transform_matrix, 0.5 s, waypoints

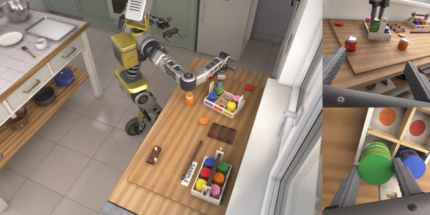R 351 -466 125, 0 0 -100, -63 -78 0, 50. L 335 6 203, 3 -98 -17, -100 -3 0, 90. Base. Camera -582 -1406 1328, 32 59 -74, 86 -51 -4
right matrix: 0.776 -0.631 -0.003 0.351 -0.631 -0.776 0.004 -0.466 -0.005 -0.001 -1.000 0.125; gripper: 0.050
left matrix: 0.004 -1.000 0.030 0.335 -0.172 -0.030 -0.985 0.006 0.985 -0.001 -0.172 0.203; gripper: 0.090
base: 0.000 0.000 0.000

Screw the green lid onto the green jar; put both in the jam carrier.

right matrix: 0.775 -0.631 -0.001 0.350 -0.631 -0.775 0.002 -0.466 -0.002 -0.001 -1.000 0.087; gripper: 0.040
left matrix: 0.003 -1.000 0.030 0.335 -0.172 -0.030 -0.985 0.007 0.985 -0.002 -0.172 0.204
